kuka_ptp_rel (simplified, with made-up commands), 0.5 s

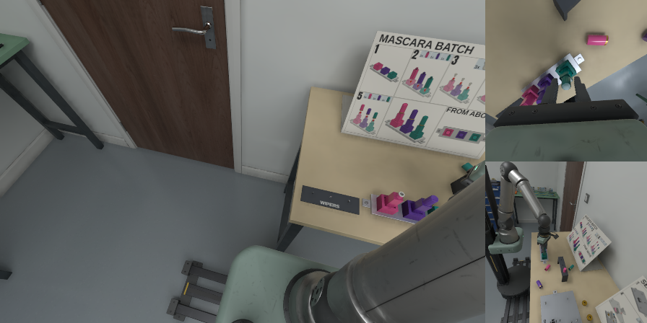R joints 14 12 -33 121 8 49 159, 330 -275 946, 0 0 -100, -51 -86 0, 32. Torso joints 461. Base. Camera -1 169 1458, 51 14 -85, 27 -96 0

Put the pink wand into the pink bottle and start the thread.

PTP_REL {A1 4.16, A2 -1.75, A3 3.55, A4 -8.51, A5 -2.79, A6 9.42, A7 -34.88}
